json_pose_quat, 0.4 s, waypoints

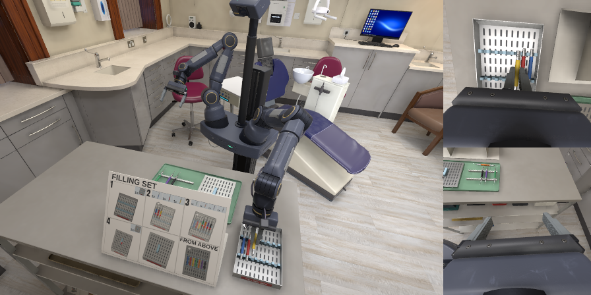R 298 -302 234, 74 20 -64, 38 -91 15, 110. L 625 487 66, 27 11 -96, 39 -92 0, 9. Base. Camera 1024 601 758, -65 -47 -60, -61 79 5
{"right": {"position": [0.298, -0.302, 0.234], "rotation": [0.014, -0.881, -0.207, -0.426], "gripper": 0.110}, "left": {"position": [0.625, 0.487, 0.066], "rotation": [0.029, -0.970, -0.195, -0.143], "gripper": 0.009}, "base": [0.000, 0.000, 0.000]}

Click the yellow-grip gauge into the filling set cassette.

{"right": {"position": [0.297, -0.302, 0.234], "rotation": [0.014, -0.880, -0.207, -0.426]}, "left": {"position": [0.634, 0.496, 0.049], "rotation": [0.033, -0.968, -0.204, -0.144], "gripper": 0.000}}
